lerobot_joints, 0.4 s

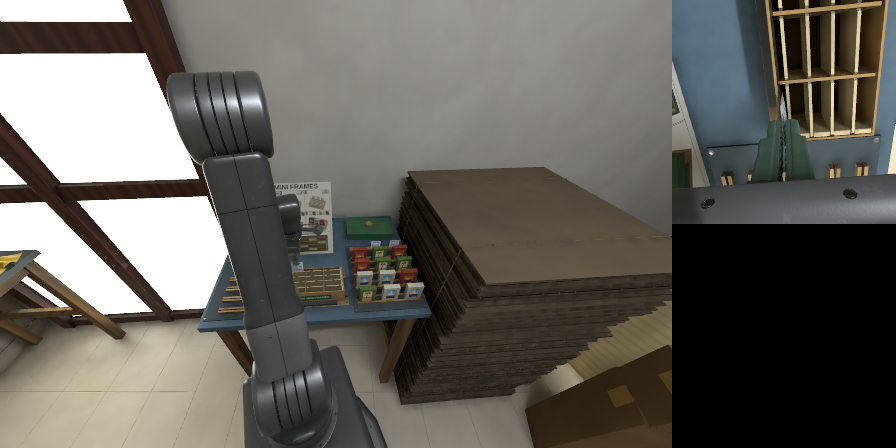R joints 2 31 105 0 44 104, 449 -78 937, 0 0 -100, -96 27 0, 3. Torso joints 478. Base. Camera -88 -30 1530, 73 -27 -63, -34 -94 0
{"j1.pos": 1.7, "j2.pos": 30.6, "j3.pos": 105.3, "j4.pos": -0.2, "j5.pos": 44.3, "j6.pos": 104.2, "grip.pos": 2, "t1.pos": 477.8, "forward.pos": 0.0, "left.pos": 0.0, "turn_left.pos": 0.0}

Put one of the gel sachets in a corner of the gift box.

{"j1.pos": 1.8, "j2.pos": 35.3, "j3.pos": 106.6, "j4.pos": -0.2, "j5.pos": 38.1, "j6.pos": 104.1, "grip.pos": 0, "t1.pos": 477.8, "forward.pos": 0.0, "left.pos": 0.0, "turn_left.pos": 0.0}
